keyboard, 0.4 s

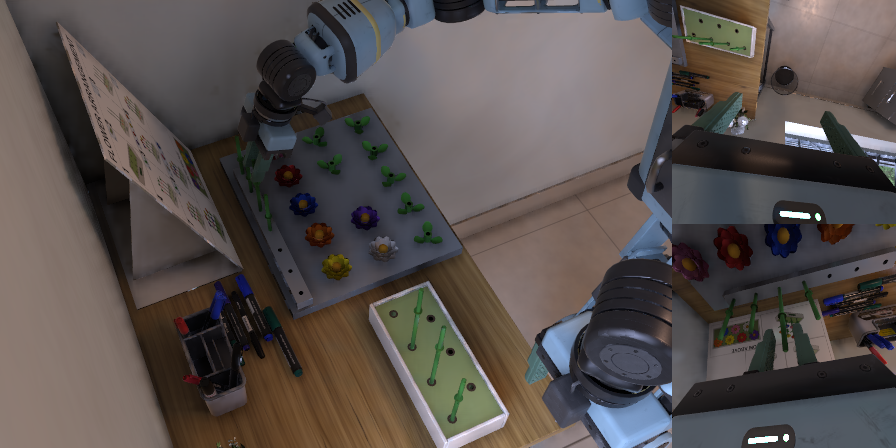R -146 1016 841, -31 94 -14, 41 0 -91, 26. L 220 711 269, 0 100 0, 42 0 -91, 110. Base. Camera 1178, -1 81 58, 100 1 0

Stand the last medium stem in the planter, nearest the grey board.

R> x23
